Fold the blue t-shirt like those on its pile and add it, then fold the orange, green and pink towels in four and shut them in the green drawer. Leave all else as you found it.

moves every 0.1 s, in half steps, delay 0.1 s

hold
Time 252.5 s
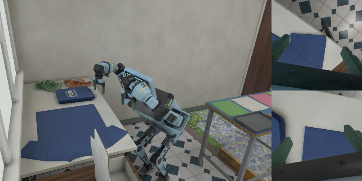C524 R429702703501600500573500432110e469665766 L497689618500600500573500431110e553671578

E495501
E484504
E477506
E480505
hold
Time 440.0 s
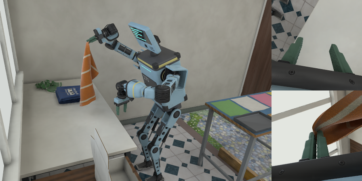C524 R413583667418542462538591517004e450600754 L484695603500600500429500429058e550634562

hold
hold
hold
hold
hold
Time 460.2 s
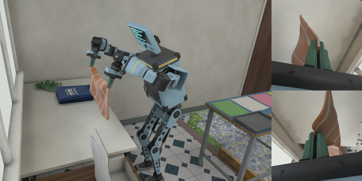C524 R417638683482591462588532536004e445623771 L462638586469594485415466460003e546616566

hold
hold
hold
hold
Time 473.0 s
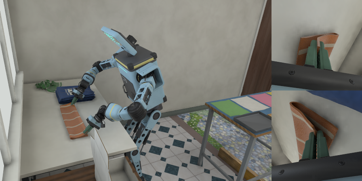C524 R372729684457572445544569557004e415669787 L420729581436571470436430470003e511662552

L500500500
hold
hold
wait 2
R499500502500500500510 L500498500500500500510
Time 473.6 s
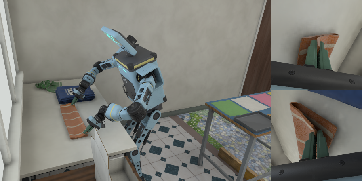C524 R372729684456572446545570556004e415670787 L420729581436571470436429470003e511663552

L500498500500500500511
L500496500
R503498499500502500517 L502496501500502500507
R507496503500504500500 L505496503
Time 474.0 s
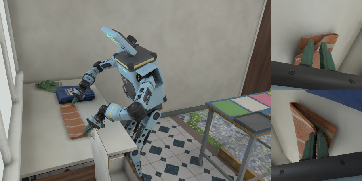C524 R372729684456572446545569556004e415669787 L420729581436571470436429470020e511662552

R514496509501508498516 L513496506
R523498517503510499500 L523498511
R532498522503512499500 L532498516500500500503
R536498522502514496500 L538498518
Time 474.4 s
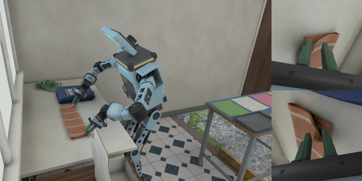C524 R376728687454573450549568554023e417670788 L424728583436571470436429470024e513662552

R537496515503514495506 L538496518501500498505
R530492508510514489500 L531492515507496490500
R521484501516512481504 L520488509512494484504
R518474495517510477500 L513480504514494480500
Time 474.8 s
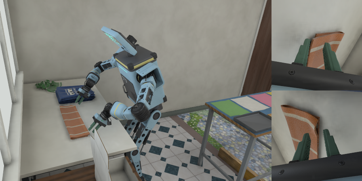C524 R383727690454578458558562552033e418670790 L431726587440574471433433467033e517662551

R516466494517510479503 L511474505512496479503e490466493
R515462496516508481500 L509468504511496481500
R515460496513508482503 L509470504510496483503
R515460496512508484500 L507472503510498485500
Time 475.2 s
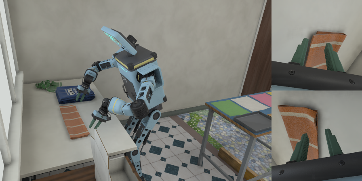C524 R386719689464589471570546554039e413668783 L433721588452585477426447459039e515656550

R512460494511506487500e475482473 L504470502509498486500
R510468494510504489500 L502474501508498488500
R508478497506504492500 L502482501506498492500
R503486499 L502490501
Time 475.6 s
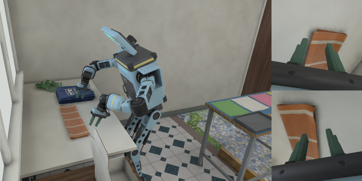C524 R389712688471593479576536554039e408665778 L434715588460590482422457455039e514652549

R501496498501500498500
L500500500
R500500500
hold
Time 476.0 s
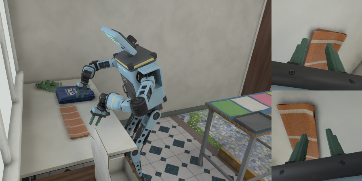C524 R389711688472594480577534554039e407665776 L435714588461590482422457454039e514651549

hold
R499500502 L496502498503494499500
R498498504502502496503 L493504497505486498503
R497498505503504495500 L487506494509478495500
R497496507503504495500 L486508493510472494500
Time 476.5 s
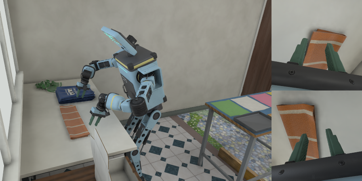C524 R389710689473594481577533554042e407664777 L434714588462591482424459450042e513651549

R497494510503502495500 L484508492511470496500
R497494510505502494500 L484506492511470496500
R498494508505504494500 L485508490511470496500
R498494508503504495503 L484508492511470496500e479500508
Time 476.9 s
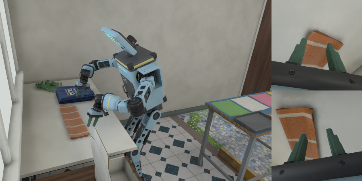C524 R388709691477596484580528553042e407663776 L430716586470594482436466431042e509653550

R497494510503504495500 L486508493512470494500
R497494510503504493500 L483506494512470494500
R498496508503504493500 L484508492511470496500
R498496508503504493500 L484508492511470496503
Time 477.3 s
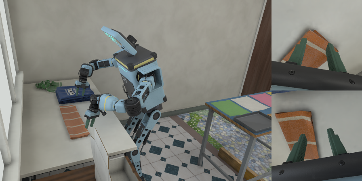C524 R388708692481597487583523551045e406662776 L427718585477596484452475416042e504654552

R498494508503504493500 L486508493511470496500
R497494510504504495500 L485508495511470496500
R497494510504504495500 L483506494511470496500
R497494507503504493503 L483506494512472494500
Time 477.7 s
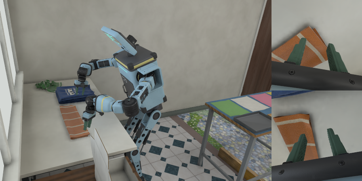C524 R387707694485598491585518549045e406661776 L423719583483598487472483406045e501656554

R497494507503502493500 L483506494512472494500
R498494508503502495500 L484508492511470496500
R499494511503504495500 L483508494511470496500
R497496510503504493500 L483508494511470496500
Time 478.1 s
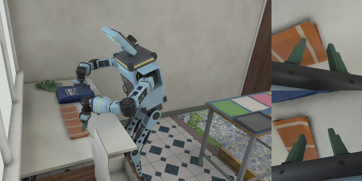C524 R387706696489599493587513548048e405660776 L420721582489599493493492401045e497657556

R497496510505504494500 L483506494512470497500e486500507
R498494508505504494500 L483506494511470496503
R498494508503504495500 L484506492511470496500
R498494508503504495503 L485508495512470494500
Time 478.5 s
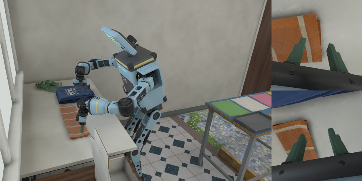C524 R386705698494600497589507545048e405660775 L416722581493600499515500401048e494658558

R497494510503502493500 L483508494512470494500
R498494508503502493500 L480506495511472496500
R499496506503504495500 L487506496508476497500
R498498504 L491502496505482498500
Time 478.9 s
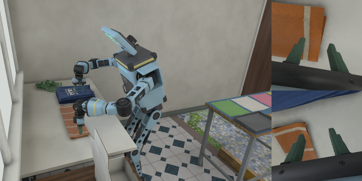C524 R386703700498600499590502544051e405659775 L412724580496600506537507407048e490660561

R499498502501500498500
L497500501502498501500
hold
hold
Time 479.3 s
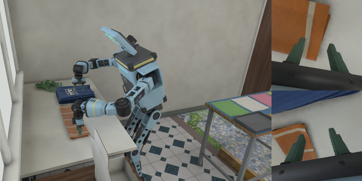C524 R386703701500600500590500543051e404659775 L411724579496600509544510411048e489661561

L501508498
L503516499
L503526499
L501532498498500499500
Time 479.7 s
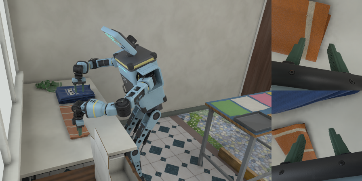C524 R386703701500600500590500543051e404659775 L411726579496599509544510411048e490661562

L501536498
L500534500
L500528500
L500518500
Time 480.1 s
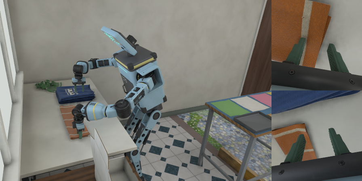C524 R386703701500600500590500543051e404659775 L411733579496600508544509411048e489665563

L502512501
hold
hold
hold
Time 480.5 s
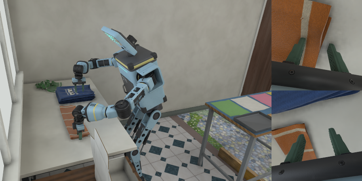C524 R386703701500600500590500543051e404659775 L411734579496600509544510411048e489665563

L501510503500500500497
L499510502500500500492
L500510504500500500500
L501508503500500500495
L500508504503500499500
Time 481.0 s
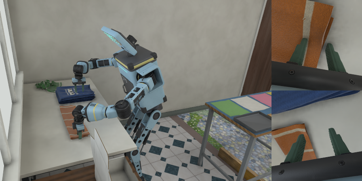C524 R386703701500600500590500543051e404659775 L411734579495599509544511411040e489665563

L500508504503500499493
L497508505502500501500
L498508504502500501494
L499508506504500502500
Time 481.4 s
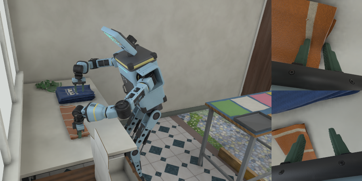C524 R386703701500600500590500543051e404659775 L410734580494599512544513411029e490666563

L499508506505500503494
L497508505506500501500
L498508504506500501494
L497508507507500503500
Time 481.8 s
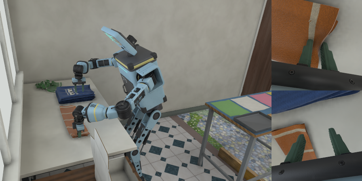C524 R386703701500600500590500543051e404659775 L410734582492598516543518412018e490666563

L499508506509500504495
L499508506509500504500
L501510503505500503497e504500497
hold
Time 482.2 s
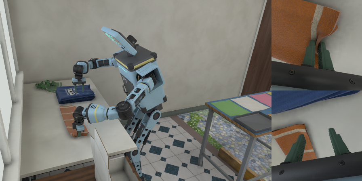C524 R386703701500600500590500543051e404659775 L409734583489597522543524413008e492667563

L502510501501500498500
hold
hold
L502510501500500500500
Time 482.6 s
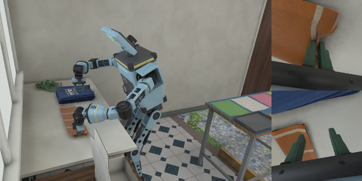C524 R386703701500600500590500543051e404659775 L409734583488597523543526413007e492667563

hold
hold
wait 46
L501496503497500496500
L499480506492500494500
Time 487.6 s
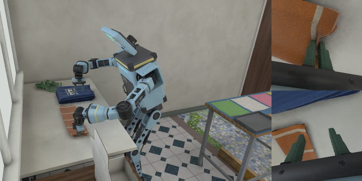C524 R386703701500600500590500543051e404659775 L409734583488597523542526413007e492667563

L494460513487500494500
L489442519487500494490
L489438523487500494500
L488440525489500495500
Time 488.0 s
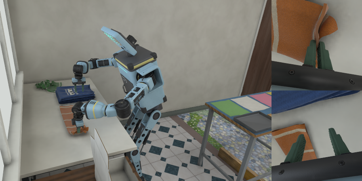C524 R386703701500600500590500543051e404659775 L408726585492598516543518412005e489663563

L486442524489500495500
L484442528489500495500
L484444532492500494500e465464517
L484444532492500494500
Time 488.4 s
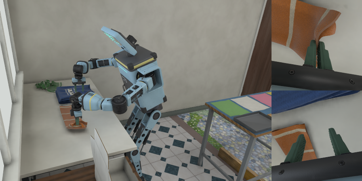C524 R386703701500600500590500543051e404659775 L405713591496600508544509411005e482657565

L483444532491500496500
L482448533493500497500
L485458526495500497500
L491470520495500497500
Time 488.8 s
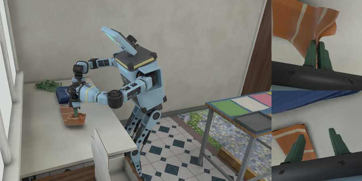C524 R386703701500600500590500543051e404659775 L402701598499600502544502410005e475650570

L495484511
hold
hold
hold
